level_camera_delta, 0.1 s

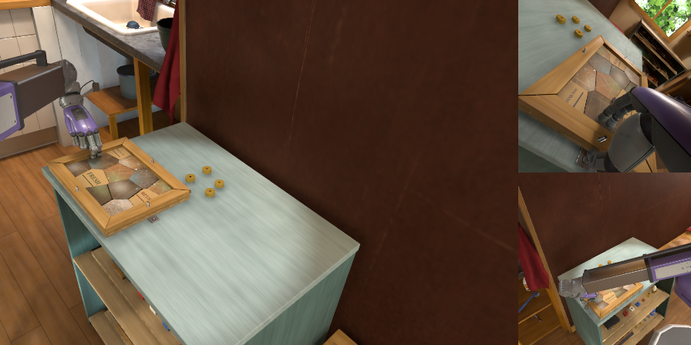R -434 684 995, 0 100 0, 64 0 -76, 42, tips 15 19 122, 24 76 123, 6 76 123, -8 32 78, -18 32 70. Base. Camera 719, 6 58 81, 100 -10 0

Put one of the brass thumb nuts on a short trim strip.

R500488500500500500498t500502500i500498500m500498500r500500500l500500500 B500500500
